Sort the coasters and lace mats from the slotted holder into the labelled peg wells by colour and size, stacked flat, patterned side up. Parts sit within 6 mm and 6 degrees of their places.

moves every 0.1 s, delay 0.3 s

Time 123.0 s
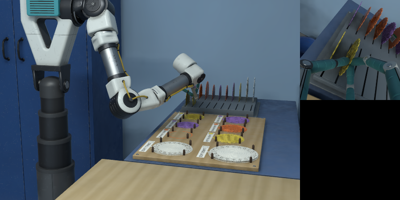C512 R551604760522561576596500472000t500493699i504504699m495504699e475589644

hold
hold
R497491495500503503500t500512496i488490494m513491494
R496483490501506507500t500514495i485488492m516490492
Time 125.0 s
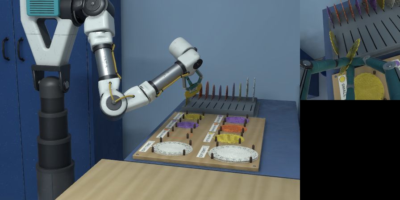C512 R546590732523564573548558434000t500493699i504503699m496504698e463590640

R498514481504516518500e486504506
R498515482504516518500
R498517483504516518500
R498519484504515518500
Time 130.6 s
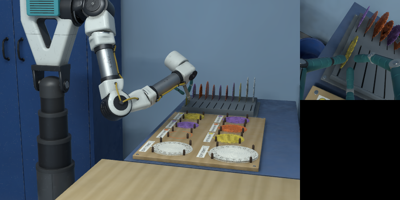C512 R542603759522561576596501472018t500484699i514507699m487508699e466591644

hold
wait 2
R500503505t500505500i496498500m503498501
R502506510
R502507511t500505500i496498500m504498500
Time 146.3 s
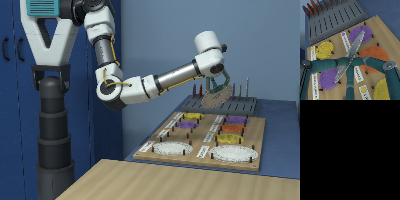C512 R562580663523565572538562432000t500492699i504503699m496503699e464572615

R457509445503511513500e460478480
R457510445503510513500e462476481
R457511445502510513500e467480487
R457513446502510513500e472484491
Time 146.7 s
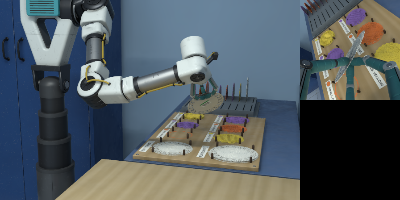C512 R548582644523565572520570431000t500492699i504503699m496503699e450569609

R457514447502510513500e475486493
R457516447503510512500
R458518449502509510500
R463523455501506507500
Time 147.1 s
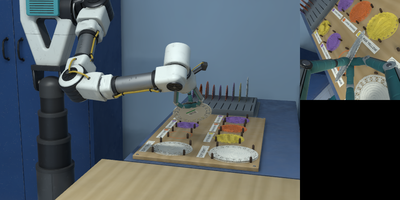C512 R534587625522566572500573432000t500492699i504503699m496503699e437562604

R469529464500504505500
R481539479
R491548493e505512507
R498549502e509517510
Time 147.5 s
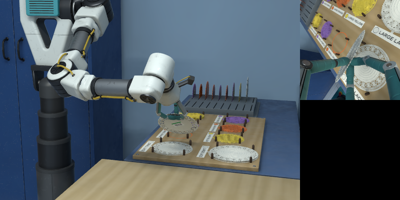C512 R520593607521567572484575435000t500492699i504503699m496503699e428557602

R500544505t500511496i487492494m513492494
R501533505t500504499i496497498m505497498
R500522505t500499500i500499500m500499500
R500512504t500498500i501499499m499499499
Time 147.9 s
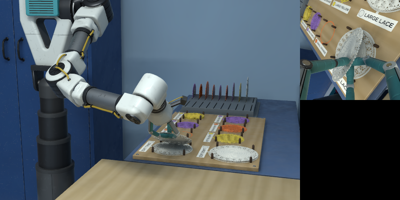C512 R515608601521567572481575436000t500493699i504503699m496503699e428560604

Rt500498500i501499499m498499499
Rt500498500i502500499m498500499
R499499501500500500500t500495500i506502500m494502500
Rt500490500i511505500m489504500
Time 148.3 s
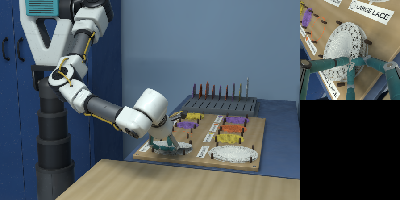C512 R515617602521567572481574436003t500490699i505505700m494505699e429563606

Rt500490501i510505501m490504501
R500498502t500497501i505502501m496502501
hold
Rt500503500i499499500
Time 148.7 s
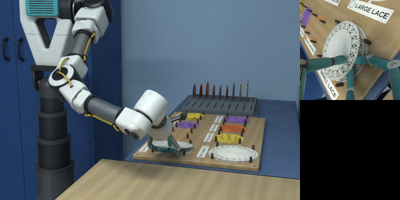C512 R515618602521567571481574436016t500484699i512507699m488507699e429563606

hold
hold
R497498495
R495498485
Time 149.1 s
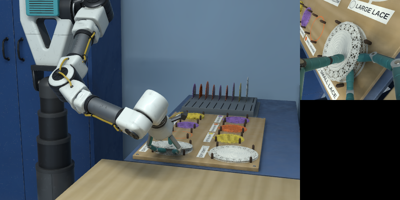C512 R515618603521567571481574436025t500481700i517510700m484510700e429563606

R493495479
R493492478t500501500i499499500m501499500
R497489493t500502499i497498499m503498499
R503487512500501501500t500507498i490494497m509494497e499502502
R511484535500502502500t500503499i496498499m504498499e495511510
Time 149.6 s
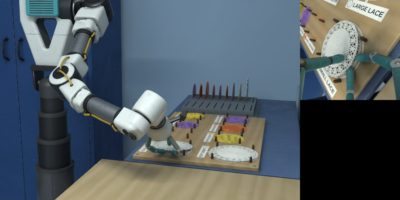C512 R514618599521567572481574436024t500482700i516509700m484510700e430561605

R517482552501504505500t500507498i492495497m508495497e495516514
R522480561503506507500t500498502i504503502m496502502e498517514
R525481565504509510500t500497502e502517513
R528482565505510511500e508517512
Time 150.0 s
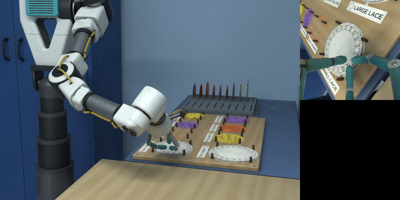C512 R515614600521567571480574436010t500487698i509505698m490505698e429561605

R529483565505511512500e513516511
R530484564505511512500i501500500e517516511
R530485564505511512500e521516511
R531487564505511512500e525516511
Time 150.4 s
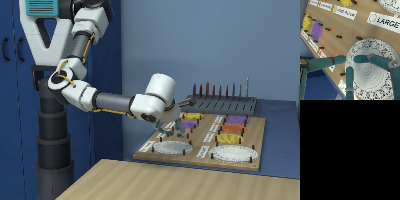C512 R523608621520567572467573441017t500485700i513508700m487507700e428566609

R533487563505511512500e528515511
R533488563505511512500e532515511
R534488563504511512500e535514512
R534490563504511512500e537514513
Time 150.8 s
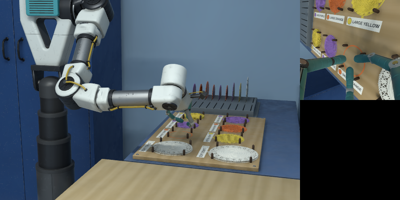C512 R533603642520566572449570450017t500485700i513508700m487507700e434572613

R534490563504511512500e540513515
R534490562505511512500e542512516
R535490562505511512500e544511518
R536491562505511512500e545510520
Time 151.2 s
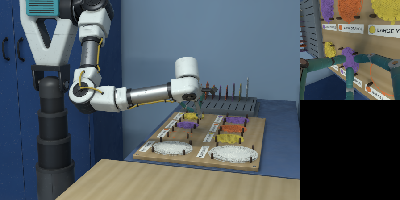C512 R545600663519565573434564461018t500485700i513508700m487507700e445576617

R536492562504511512500e547509523
R536493562504512512500e547507525
R536493562504512512500e547506528
R536493561504511512500e547504530
